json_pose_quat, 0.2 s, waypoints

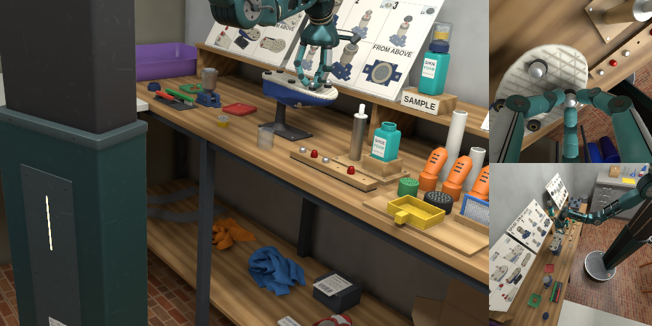R 596 -123 181, -11 0 -99, -99 2 11, 18, tips 0 -17 152, 15 9 153, -15 8 153. Base. Camera -696 -640 504, 81 44 -38, 50 -86 6
{"arm": {"position": [0.596, -0.123, 0.181], "rotation": [0.038, 0.698, -0.714, -0.040], "gripper": 0.018, "thumb": [0.000, -0.017, 0.152], "index": [0.015, 0.009, 0.153], "middle": [-0.015, 0.008, 0.153]}, "base": [0.000, 0.000, 0.000]}

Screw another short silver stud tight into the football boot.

{"arm": {"position": [0.594, -0.123, 0.179], "rotation": [0.017, 0.821, -0.570, -0.015], "gripper": 0.023, "thumb": [0.000, -0.020, 0.152], "index": [0.017, 0.010, 0.152], "middle": [-0.017, 0.009, 0.152]}}
